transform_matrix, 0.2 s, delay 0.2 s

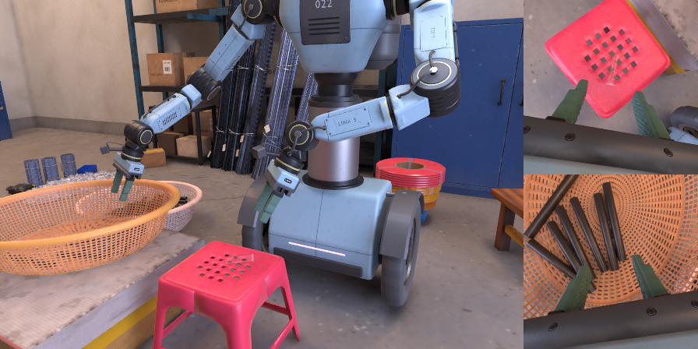R 352 -599 348, 29 -28 -92, -33 -93 18, 56. L 396 -42 398, 31 -39 -87, -77 -63 1, 60. Camera 1156 393 759, -83 -47 -29, -49 87 -3
right matrix: 0.899 -0.330 0.287 0.352 -0.250 -0.927 -0.281 -0.599 0.359 0.181 -0.916 0.348; gripper: 0.056
left matrix: 0.554 -0.774 0.307 0.396 -0.671 -0.633 -0.387 -0.042 0.493 0.008 -0.870 0.398; gripper: 0.060

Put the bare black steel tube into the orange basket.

right matrix: 0.899 -0.329 0.288 0.358 -0.250 -0.927 -0.281 -0.602 0.359 0.181 -0.916 0.404; gripper: 0.060
left matrix: 0.554 -0.774 0.307 0.396 -0.671 -0.633 -0.386 -0.042 0.493 0.008 -0.870 0.399
